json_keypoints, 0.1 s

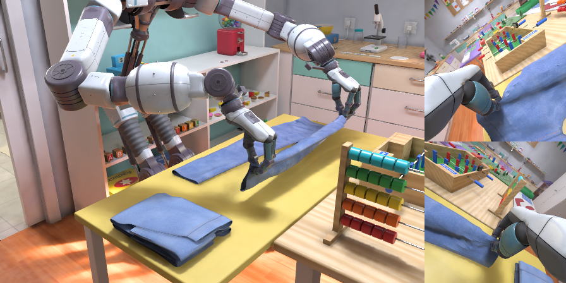R 799 -359 117, 2 -1 -100, 100 -6 2, 0, tips 23 51 151, 30 70 154, 6 65 153. L 815 242 111, 7 0 -100, -100 5 -7, 0, tips 22 -47 154, 31 -63 155, 6 -59 153. Base. Camera 1345 -1261 635, -57 73 -39, 79 61 -2
{"right": {"points": [796.2, -357.5, 237.1, 789.1, -358.4, 116.9, 809.1, -359.7, 117.4], "thumb": [23.2, 50.9, 151.3], "index": [30.2, 70.2, 154.5], "middle": [6.3, 65.4, 152.7]}, "left": {"points": [806.2, 241.7, 230.5, 804.6, 242.1, 110.1, 824.5, 241.0, 111.5], "thumb": [22.0, -46.8, 153.8], "index": [31.4, -63.5, 155.3], "middle": [5.5, -59.2, 152.6]}, "base": [0.0, 0.0, 0.000]}

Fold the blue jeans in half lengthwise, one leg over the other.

{"right": {"points": [769.2, -356.9, 253.0, 764.1, -357.6, 132.7, 784.1, -358.8, 133.5], "thumb": [24.8, 74.3, 141.0], "index": [29.1, 50.4, 146.2], "middle": [6.7, 58.8, 149.5]}, "left": {"points": [782.2, 243.7, 246.2, 784.9, 243.5, 125.8, 804.8, 242.2, 127.9], "thumb": [25.7, -79.9, 139.4], "index": [27.9, -39.8, 144.3], "middle": [6.5, -52.3, 148.8]}, "base": [-0.1, 0.1, 0.000]}
